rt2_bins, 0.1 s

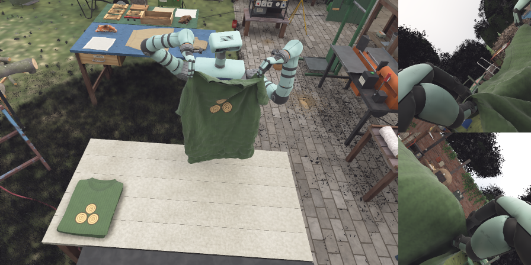R 452 -163 703, 55 -2 -84, 82 23 53, 0, tips 14 38 102, 19 46 106, 5 43 104. L 446 166 728, 39 -45 -80, -53 60 -60, 0, tips 17 -39 102, 19 -50 106, 5 -48 104. Base. Camera 1444 -91 1372, -69 -1 -73, -6 100 4

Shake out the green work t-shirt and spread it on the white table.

0 126 126 133 126 129 125 255 128 128 128 128 128 128 128 128 128 129 130 127 130 129 133 255 128 128 128 128 128 128 128 128 128 128 128 128
